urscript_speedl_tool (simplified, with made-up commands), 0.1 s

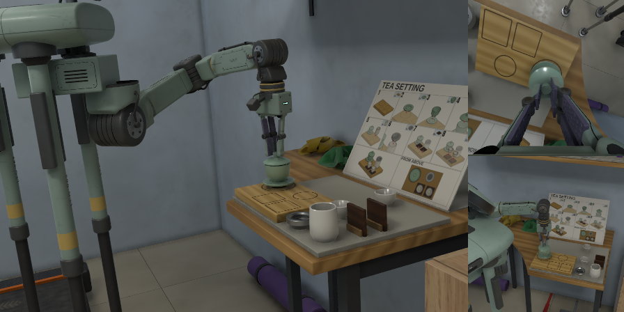R 86 290 1309, 0 100 0, -67 0 74, 16. Base. Camera 426, -2 22 97, 100 9 0

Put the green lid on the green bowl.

speedl(in_tool([-0.001, 0.002, 0.009, 0.00, 0.00, 0.00]), a=5)
rq_move(232)
set_base([0.000, 0.000, 0.00])
